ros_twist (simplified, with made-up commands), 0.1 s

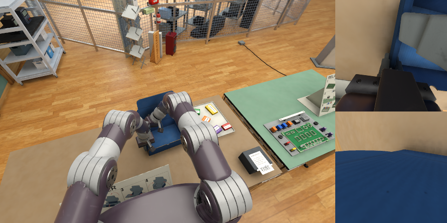R 551 -32 93, -2 62 -79, 29 -75 -60, 0. L 469 -30 39, 0 0 -100, 10 -100 0, 14. Base. Camera 15 -23 911, 61 -18 -77, -29 -96 0

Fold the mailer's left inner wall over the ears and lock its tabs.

right_twist: {linear: {x: -0.001, y: -0.004, z: -0.010}, angular: {x: 0.00, y: 0.00, z: 0.00}}
right_gripper: {position: 0.000}
left_twist: {linear: {x: 0.000, y: 0.000, z: 0.000}, angular: {x: 0.00, y: 0.00, z: 0.00}}
left_gripper: {position: 0.013}
cmd_vel: {linear: {x: 0.000, y: 0.000}, angular: {z: 0.00}}
